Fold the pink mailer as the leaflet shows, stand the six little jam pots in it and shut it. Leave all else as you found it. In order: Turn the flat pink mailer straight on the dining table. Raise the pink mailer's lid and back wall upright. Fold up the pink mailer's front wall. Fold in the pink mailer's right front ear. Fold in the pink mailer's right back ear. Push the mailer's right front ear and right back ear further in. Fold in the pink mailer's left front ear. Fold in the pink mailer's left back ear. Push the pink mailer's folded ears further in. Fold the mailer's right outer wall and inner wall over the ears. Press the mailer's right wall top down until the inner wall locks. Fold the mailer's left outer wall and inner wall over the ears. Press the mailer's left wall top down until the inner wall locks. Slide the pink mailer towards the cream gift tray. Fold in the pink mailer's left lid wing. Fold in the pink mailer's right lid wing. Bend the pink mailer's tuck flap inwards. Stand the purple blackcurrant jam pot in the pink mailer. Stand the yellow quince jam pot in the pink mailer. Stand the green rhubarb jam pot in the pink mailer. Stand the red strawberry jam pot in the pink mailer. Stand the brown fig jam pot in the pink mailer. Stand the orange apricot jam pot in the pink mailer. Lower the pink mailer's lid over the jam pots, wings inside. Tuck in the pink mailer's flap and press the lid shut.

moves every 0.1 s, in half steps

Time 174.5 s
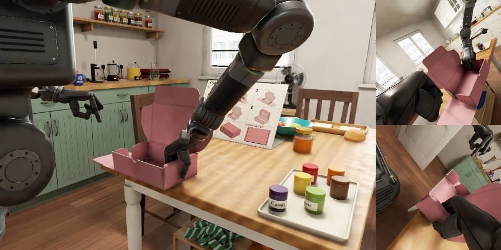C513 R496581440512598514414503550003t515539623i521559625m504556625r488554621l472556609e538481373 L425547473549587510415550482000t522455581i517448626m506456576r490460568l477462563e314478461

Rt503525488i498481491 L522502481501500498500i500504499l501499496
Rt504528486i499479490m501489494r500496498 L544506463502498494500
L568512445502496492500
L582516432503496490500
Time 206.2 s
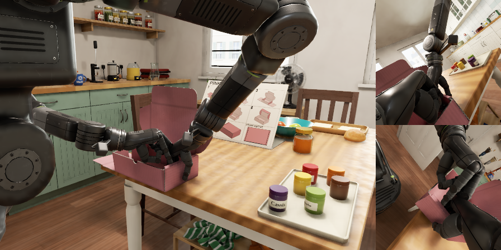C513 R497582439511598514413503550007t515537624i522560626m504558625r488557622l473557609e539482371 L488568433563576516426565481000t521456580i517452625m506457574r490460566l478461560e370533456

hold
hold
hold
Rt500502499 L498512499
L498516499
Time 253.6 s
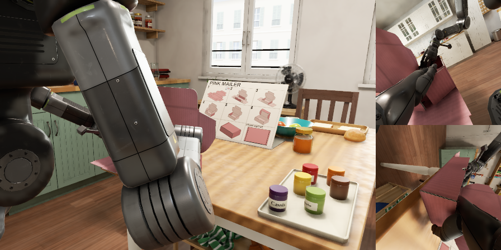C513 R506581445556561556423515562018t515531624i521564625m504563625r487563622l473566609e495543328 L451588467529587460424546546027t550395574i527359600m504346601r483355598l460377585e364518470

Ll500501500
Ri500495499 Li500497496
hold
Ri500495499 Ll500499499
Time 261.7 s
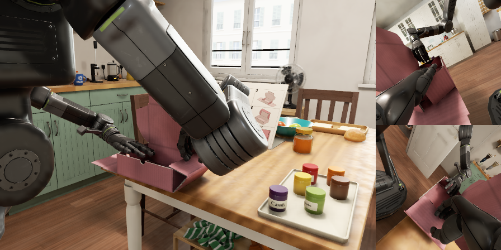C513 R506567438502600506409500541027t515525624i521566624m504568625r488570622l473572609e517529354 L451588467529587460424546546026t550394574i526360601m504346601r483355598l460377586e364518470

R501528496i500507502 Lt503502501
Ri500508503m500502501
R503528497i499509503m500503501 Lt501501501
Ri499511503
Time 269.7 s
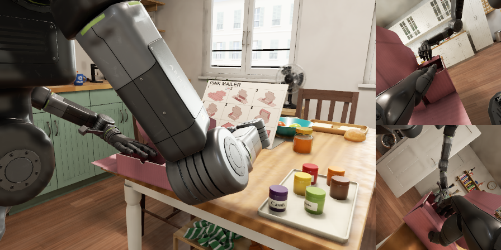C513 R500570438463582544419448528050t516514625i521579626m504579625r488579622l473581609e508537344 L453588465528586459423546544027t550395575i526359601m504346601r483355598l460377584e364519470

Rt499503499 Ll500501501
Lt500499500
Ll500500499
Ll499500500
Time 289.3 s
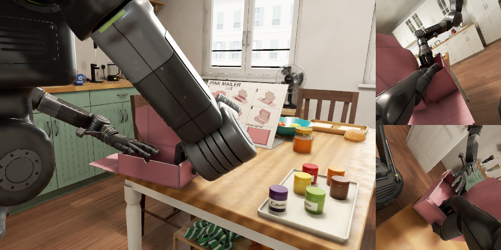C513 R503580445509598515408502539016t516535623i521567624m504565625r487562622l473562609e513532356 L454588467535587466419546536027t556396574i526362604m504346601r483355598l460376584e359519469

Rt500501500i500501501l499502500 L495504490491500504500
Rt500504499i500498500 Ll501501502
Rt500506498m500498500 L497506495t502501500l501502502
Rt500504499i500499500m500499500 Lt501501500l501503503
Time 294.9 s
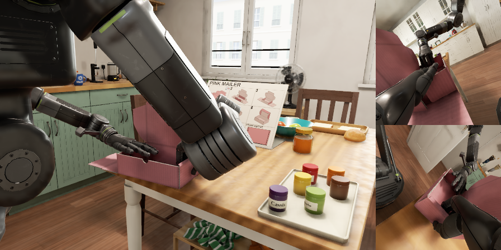C513 R504581445509598515408502539006t516540623i521561624m504560624r487559622l472561609e513532356 L453588467534587466419546536028t555395573i526359601m504346601r483355598l460377584e358519469

L501508502503500497500l500500501
L501508502505500497500
L501508502507500498500
L501506502507500498500l500500499
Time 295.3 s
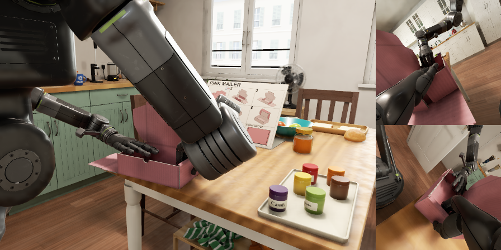C513 R504581445509598515408502539006t516540623i521561624m504560624r487559622l472561609e513532356 L454588468536588468419546537028t555396574i526359601m504346601r483355598l460377585e358519469

L499506502505500497500l500499498
Lt500501502l500501500
Ll500501501
hold
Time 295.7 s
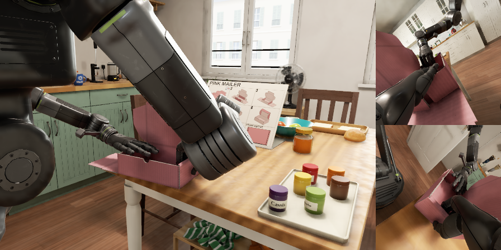C513 R504581445509598515408502539006t516540623i521561624m504560624r487559622l472561609e513532356 L454588468537588469420546537029t555396575i526359601m504346601r483355598l460377585e358519469

Lt500501501
Rt502515494i499495499m500497498
R498502501t503526487i499489496m501493497
Rt504530484i499486495m501492496
Rm501491496r501495498 L499506496t499500500
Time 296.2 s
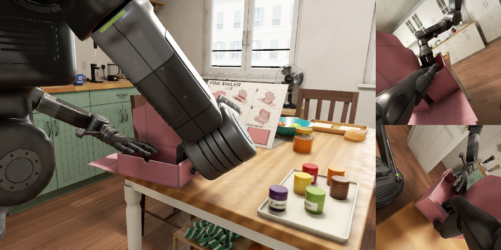C513 R504581445509598515408502538003t516542622i520561624m505560624r487559622l472561609e513532356 L454588469537588469420546537029t554396575i526359601m504346601r483355598l460378585e358519469

R496502501r501494498 L499502496i500501500
Ri500486495 L499484496t501500500i500497496e493488508
L499466496501498498500e482478511
Rr501496498 L503450490501492496500t503501500
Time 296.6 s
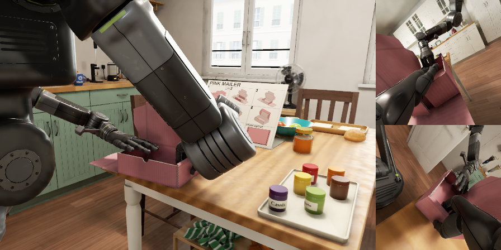C513 R504581446509598516408502538003t516542622i521561624m505560624r487558621l472561609e513532357 L454584468537588470420547537029t555396575i526359601m504346601r483355598l460378585e357517470

L504444480504484495500t501500500
L504442466504474493500
L506440458505464491500
L507442454503460490500i500501500
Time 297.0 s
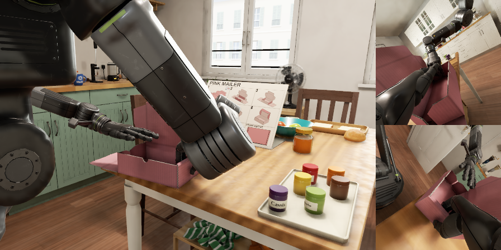C513 R504581446509598516408502538003t516542622i521561624m505560624r488558621l472561609e513532357 L456574462546587480416549522029t556396575i526359600m504346601r483355598l460378585e346513469

L509442455505460491500t501500500i501497496
L508448459505464491500
L508456467504470493500t499500500
L504474480t497499500
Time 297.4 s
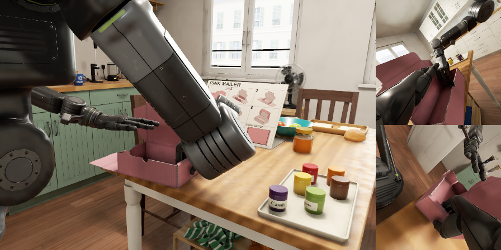C513 R504581446509598516408502538003t516542622i521561624m505560624r488558621l472561609e513532357 L457564455553585493416553505029t557397575i527359600m504346601r483355598l460378585e340508470

L502488492501494498500
Lt499499500i500501500
hold
Li500497496
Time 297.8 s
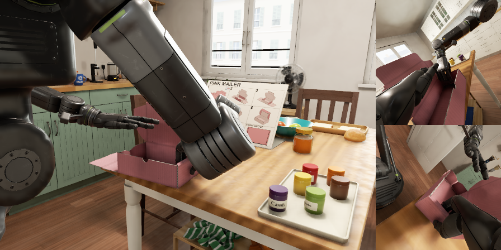C513 R504581446509598516408502538003t516542622i521561624m505560624r488558621l472561609e513532357 L457564455554584494416554504027t556396575i526362604m504346601r483355598l460378585e340507470

Lt502502501i498501500m500503504
Lt502510507i493523517m499528520r500514512l500503503
Lt497523512i490556526m500581518r503560522l503527517
Lt486535511i493573517m502600478r506595495l512567510
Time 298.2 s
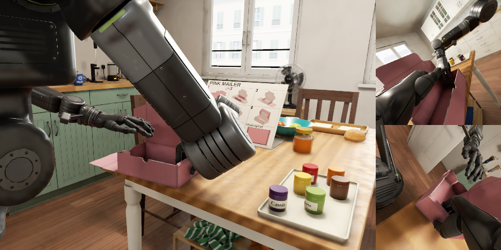C513 R504581446509598516408502538003t516542622i521561624m505560624r488558621l472561609e513532357 L457564455553584494416554504000t553412586i517403626m504409625r484399620l462396599e340507470

Lt472543501i498559504m502570453r506580457l516576477
Lt472537494i501529497m502526461r506540452l511550461
Ll507515467
Lt492509497i500503499m501501493r500501493l503501487
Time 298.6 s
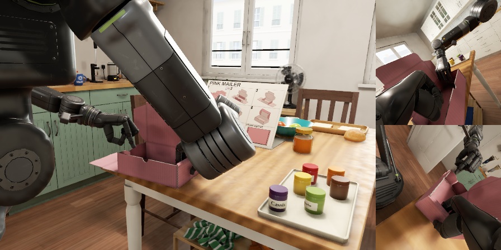C513 R504581446509598516408502538003t516542622i521561624m505560624r488558621l472561609e513532357 L457564455554584494416554504000t524455583i517449625m506456578r490461571l477462563e340507470

Lt496502497i500502499r500500495l501499494
L516496488501490498500i500501500m500500497r500499496
L536490471502478494500e529520502
L555484456505468491500t499500499
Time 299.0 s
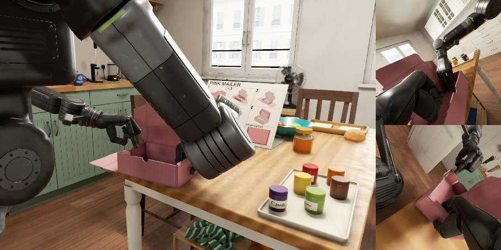C513 R504581446509598516408502538003t516542622i521561624m505560624r488558621l472561609e513532357 L461563452556583499417556497000t522456581i517452625m506456574r490460567l478461559e343508471

Rt503527485 L561484449505462491500i500499500
L563482448505460491500
L563484448505458491500i500499500
L567486449505460491500i500498501
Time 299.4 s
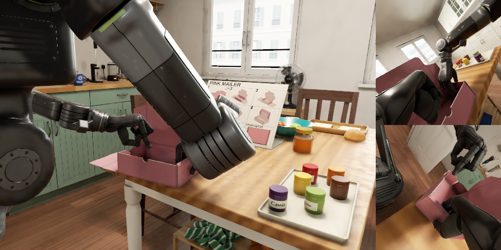C513 R504581446509598516408502538003t516542622i521561624m505560624r488558621l472561609e513532357 L473560443559579517424561477000t521456580i518454624m506456574r490460567l478461559e355520467

L573488451505462491500i500498501
L575496457504470495500
L572506467503482497500
L564516479502492499500
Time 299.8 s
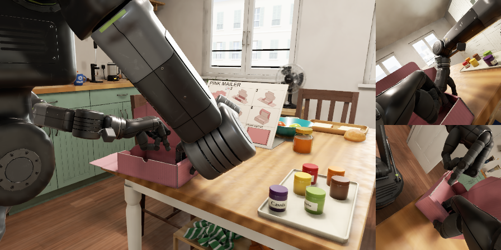C513 R504581446508598516408502538003t516543622i521561624m505560624r488558621l472561609e513532357 L488560436557577528431564466000t521456580i518452625m506456574r490460567l478461559e373534456

L553520489
L538522497
L527522502
L515516505
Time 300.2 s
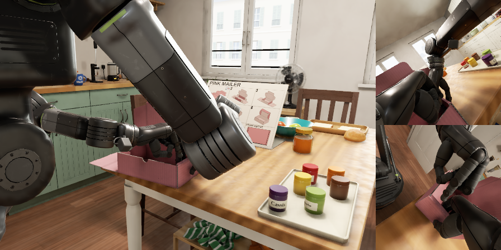C513 R504581446508598516408502538003t516543622i521561624m505560624r488558621l472561609e513532357 L495565435557577529431564466000t521456580i518452625m506456574r490460567l478461559e381536452

hold
L499500502
hold
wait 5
L494502500
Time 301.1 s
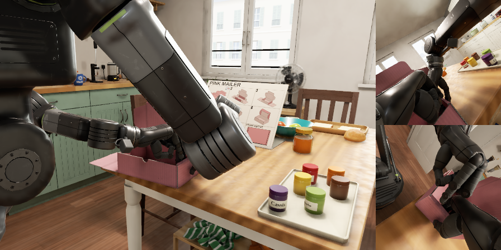C513 R504581446508598516408502538003t516543622i521561624m505560624r488558621l472561609e513532357 L495565436557577529431564466000t521456580i518452625m506456574r490460567l478461559e382536452

L491506502500502500500
Rt502526486r500495498 L491508502500504500500
L493506502
L496506501
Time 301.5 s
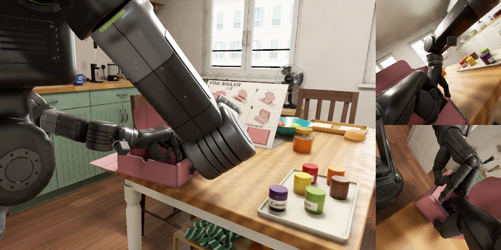C513 R504581446508598516408502538003t516542622i521561624m505560624r487558621l472561609e513532357 L494567436558577528431564467000t521456580i518452625m506456574r490460567l478461559e380536452

L498506499
L498506499
L500504500500502500500
hold
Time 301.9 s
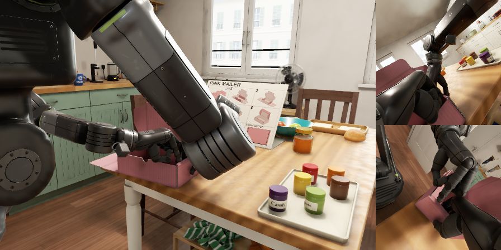C513 R504581446508598516408502538003t516542622i521561624m505560624r487558621l472561609e513532357 L494568436558577528431564468000t521456580i518452625m506456574r490460567l478461559e380536452

hold
L498500499i499500500
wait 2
R501504498 L500502500
L500504500
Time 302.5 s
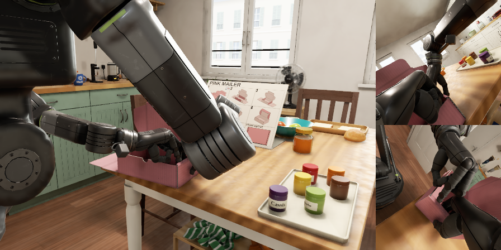C513 R504581446508598516408502538003t516542622i521561624m505560624r487558621l472561609e513532357 L494568436558577528431564468000t521456580i517452625m506456574r490460567l478461559e379536452

L500504500
L502506501
hold
hold
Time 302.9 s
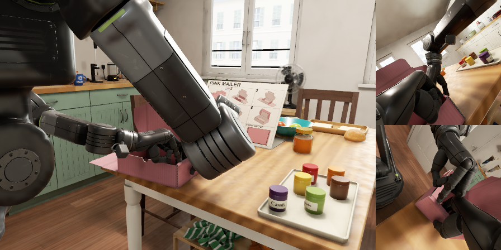C513 R504581446509598516408502538003t516542622i521561624m505560624r487558621l472561609e513532357 L494568436558576528431565468000t521456580i517452625m506456574r490460567l478461559e380536452

hold
R501506498 L501508502
L501510502
hold
L501512502
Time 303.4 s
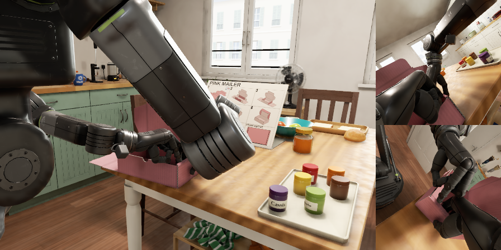C513 R504581446509598516408502538003t516542622i521561624m505560624r487558621l472561609e513532357 L494568436559576528431565468000t521456580i517451625m506456574r490460567l478461559e379536452

Li500502499
hold
hold
L501514502i500501500
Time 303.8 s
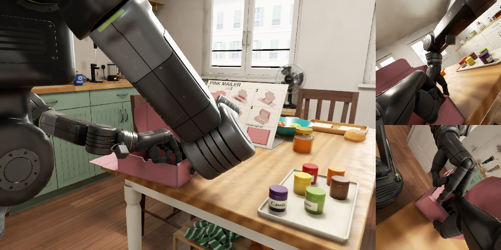C513 R504581446509598516408502538003t516542622i521561624m505560624r487558621l472561609e513532357 L494568436559576528431565468000t521456580i517451625m506456574r490460567l478461559e379536452

L501516502i499500500
Li500502500
L503516505i501505498
hold
